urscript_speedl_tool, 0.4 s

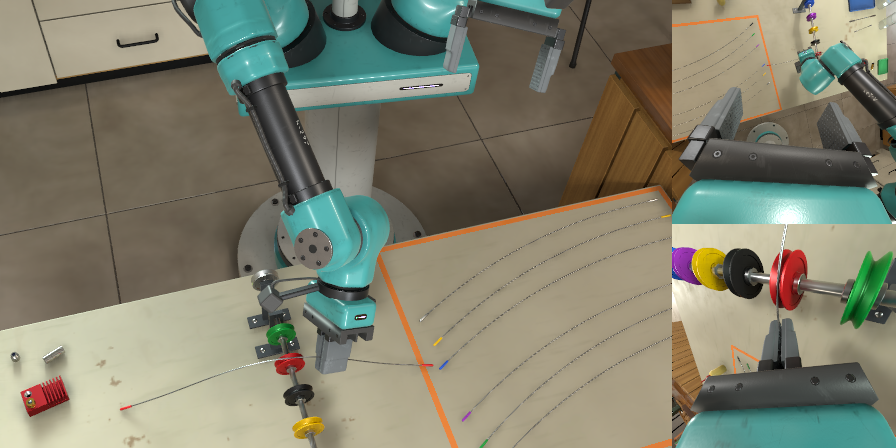R 27 983 530, -11 81 -58, -52 45 73, 1. L 205 620 712, -19 80 -56, -98 -15 11, 94. Camera 1879, 3 79 61, 100 -3 0

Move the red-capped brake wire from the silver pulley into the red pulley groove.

speedl(in_tool([-0.001, 0.000, -0.001, 0.00, 0.00, 0.00]), a=5) # right
rq_move(193) # right
speedl(in_tool([0.000, 0.000, 0.000, 0.00, 0.00, 0.00]), a=5) # left
rq_move(0) # left
